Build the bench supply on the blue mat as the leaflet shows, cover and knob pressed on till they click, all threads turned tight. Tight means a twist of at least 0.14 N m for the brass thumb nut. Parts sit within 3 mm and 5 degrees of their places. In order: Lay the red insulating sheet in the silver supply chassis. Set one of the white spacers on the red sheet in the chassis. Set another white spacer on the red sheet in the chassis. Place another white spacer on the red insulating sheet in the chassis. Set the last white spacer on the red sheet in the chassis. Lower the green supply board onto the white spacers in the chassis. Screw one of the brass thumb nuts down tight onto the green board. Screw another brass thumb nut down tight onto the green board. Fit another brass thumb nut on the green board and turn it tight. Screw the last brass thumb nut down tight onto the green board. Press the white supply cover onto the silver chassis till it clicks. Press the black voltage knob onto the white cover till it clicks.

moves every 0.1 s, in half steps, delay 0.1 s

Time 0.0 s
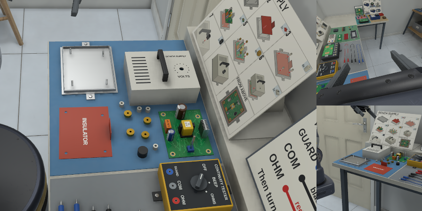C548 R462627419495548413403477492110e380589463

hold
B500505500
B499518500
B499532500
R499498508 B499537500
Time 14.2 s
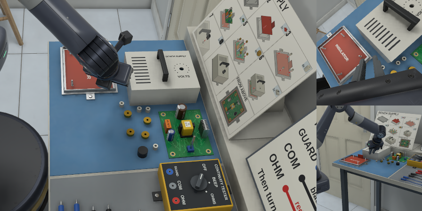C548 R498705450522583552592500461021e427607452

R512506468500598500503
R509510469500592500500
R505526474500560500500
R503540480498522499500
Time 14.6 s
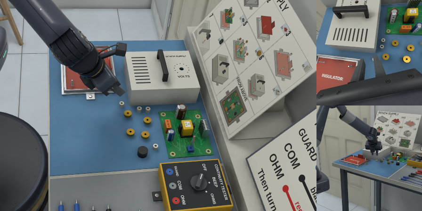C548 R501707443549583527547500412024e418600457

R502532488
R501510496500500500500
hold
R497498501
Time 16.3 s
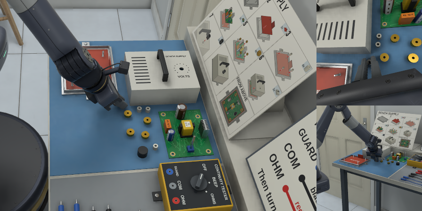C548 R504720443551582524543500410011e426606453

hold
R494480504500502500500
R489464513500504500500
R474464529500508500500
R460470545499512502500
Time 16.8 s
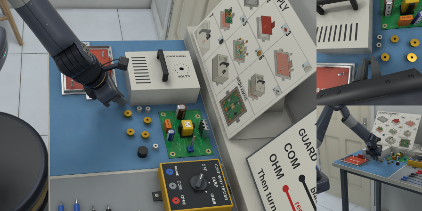C548 R503717444552582523541500409011e423603455

R451476556500516500500
R450486558500518500500
R456494550500516500500
R467500537500510500500
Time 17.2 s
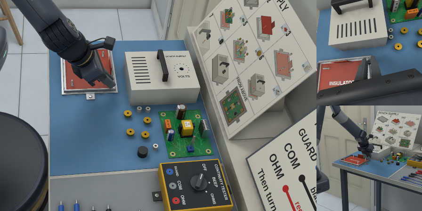C548 R494712455554583517531499405011e413596465

R482502519
R493502506
hold
hold
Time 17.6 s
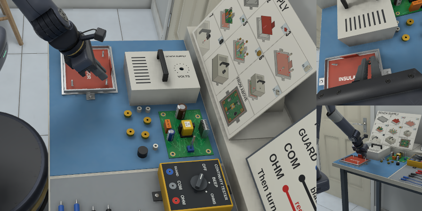C548 R489712460554583514526499404011e410594468

hold
R504500501
R507502503502500501500
R510504502
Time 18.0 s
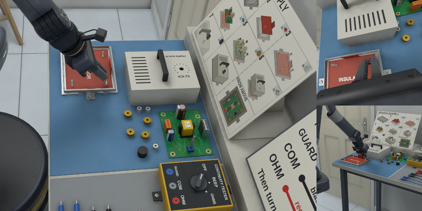C548 R490712460554583514526499404011e410595468

R508504501
R506504502499500502500
R506506502
R504508500
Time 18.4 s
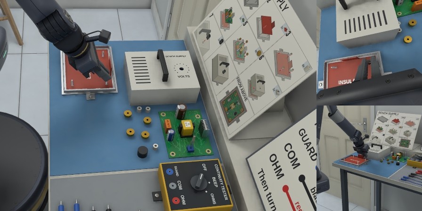C548 R492713460553583515526500404011e412595467

R503510499
R500510500
R497510501
R498508499
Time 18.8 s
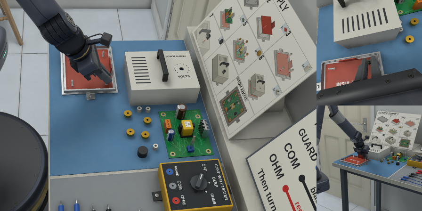C548 R492715461553583515526500404011e415596467

R498510499
R500510500
R500510500
R500510500
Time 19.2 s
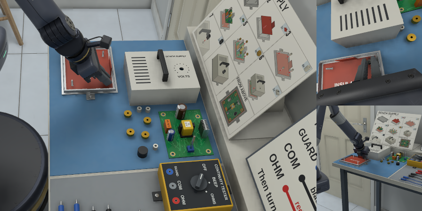C548 R492718461553583515526500404011e416597466

R498510499
hold
R498498499
hold
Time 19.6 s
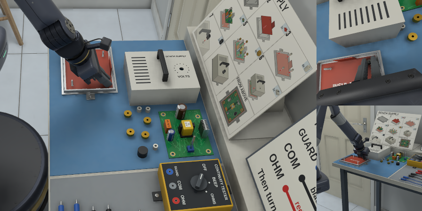C548 R492719461554583515526500404011e418598466

hold
R500500500
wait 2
R498498499500500500510
R498498499501500498506
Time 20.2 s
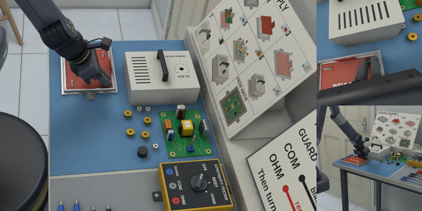C548 R492719461553583515526500404011e418598466

hold
R498500499500500500500
hold
hold
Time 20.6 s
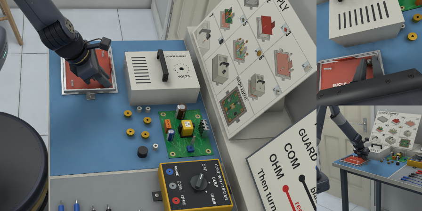C548 R492719460554583515526500403017e418598466

R501480498
R502460494
R512452479500502500500
R525454460500506500503
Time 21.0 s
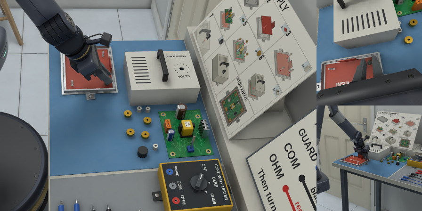C548 R493712459554583514526500403017e413596467

R537452441500508500500
R545454431500508500500
R550462423501508498500
R554474420501508498500
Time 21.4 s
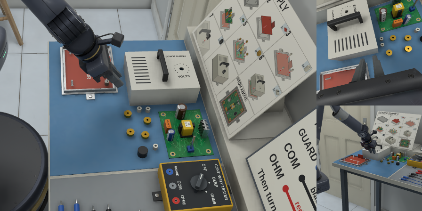C548 R502704447555583512521500402020e412596465

R557486417499508497500
R554498418499508497503
R554512418499508497500
R554522420499508497500
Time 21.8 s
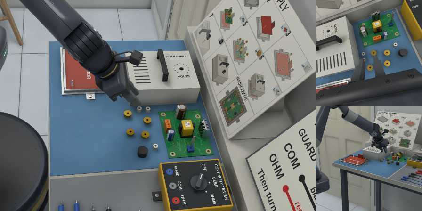C548 R514702429556582509515500401023e420601457

R551532425501508498500
R547538432501508498500
R538538444499506497500
R526530459499506497500
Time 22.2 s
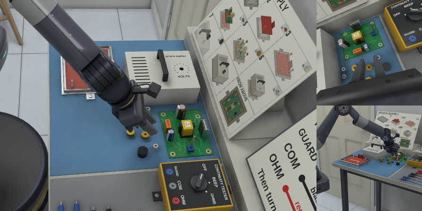C548 R526711412558582506509500400023e433614445

R513516477
hold
R500496500498500499500
hold
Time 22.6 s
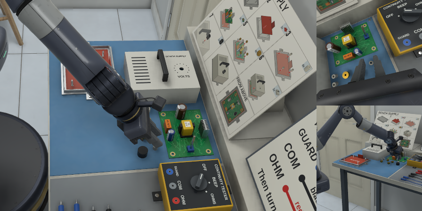C548 R528713409558581505507500400023e435616443

hold
R497516501
R497532501
R497536501
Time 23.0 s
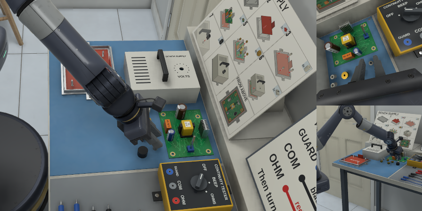C548 R528715409558581504508500400023e435617443

R497528501
R497514501
hold
hold
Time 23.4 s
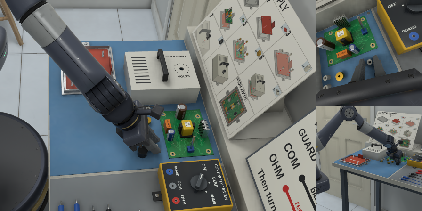C548 R528720409558581504508500400023e437619442

R498498499500500500477
hold
hold
hold
hold
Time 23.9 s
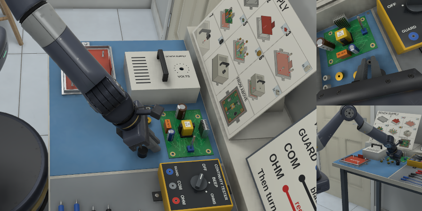C548 R528720409558581504508500400012e437619442

hold
R492478505
R482456515
R456452533500498500500
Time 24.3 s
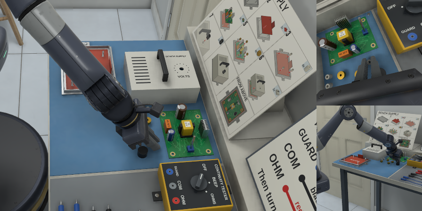C548 R527717409558581504507500400011e436618442

R432466549500496500500
R420478560500496500500
R413488566500496500500
R412496565502496501500
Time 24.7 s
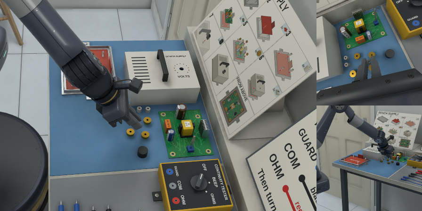C548 R512711420558581505510499400011e426607449

R409496566502496501500
R412496565500496500500
R413498566500496500500
R413498568500496500500
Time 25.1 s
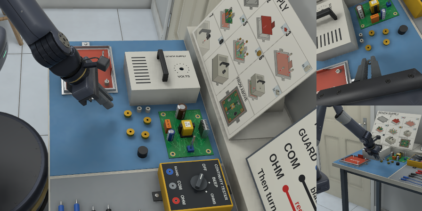C548 R493710434558581507512499401011e413598458

R413498566500496500500
R412502565502496501500
R415506562502496501500
R432512551
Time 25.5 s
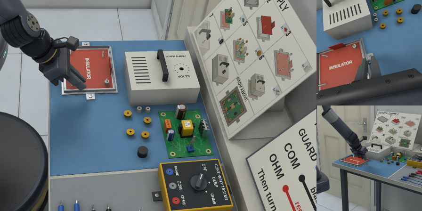C548 R474710449558581508515500401011e400592466

R449514539500498500500
R471510521
R489504507
hold
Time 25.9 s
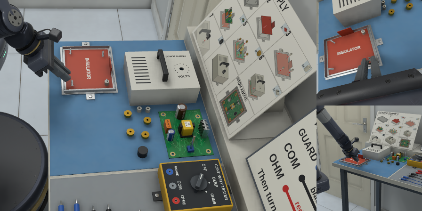C548 R464712456558581509516499401011e394590470

hold
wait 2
R502500501
R506500500
R510502502501500503500
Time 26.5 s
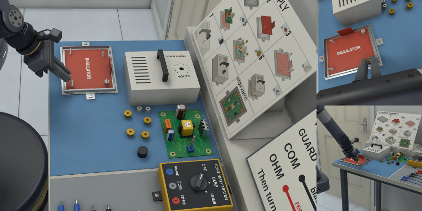C548 R465712456558581509516500401011e394590470

R510502502
R510502502
R508502501
R508502501
